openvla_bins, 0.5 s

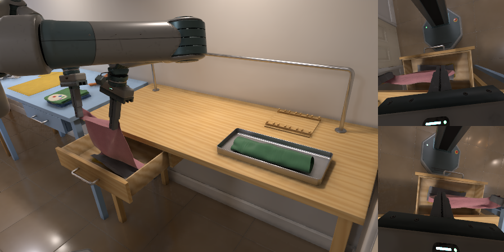R -284 -1 1046, -19 88 43, -78 -40 47, 2. L -457 -49 1159, 10 97 21, -78 -5 62, 2. Base. Camera 1419, -8 -87 -48

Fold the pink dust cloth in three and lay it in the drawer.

125 138 128 128 128 128 7 125 138 128 128 128 128 7 128 128 128
